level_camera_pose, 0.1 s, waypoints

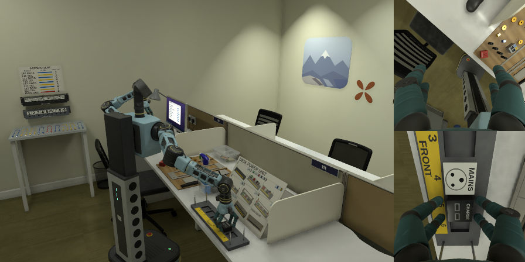R 127 881 1288, 1 100 -1, 90 -1 43, 54, tips 18 -35 131, 19 35 131, -19 35 131, -19 -35 131. L -420 545 2238, 0 100 1, 91 1 -42, 112, tips 19 66 131, 19 -66 131, -19 -66 131, -19 66 131. Base. Camera 1672, -1 28 96, 100 2 0
R532720572501600499590499543054t500500500i500500500m500500500r500500500 L395636810500600501591501458112t500500500i500500500m500500500r500500500 B500500500

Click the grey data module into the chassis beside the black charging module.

R533708577501600499590499543056t500499500i500501500m500501500r500499500 L395636809500600500591500458112
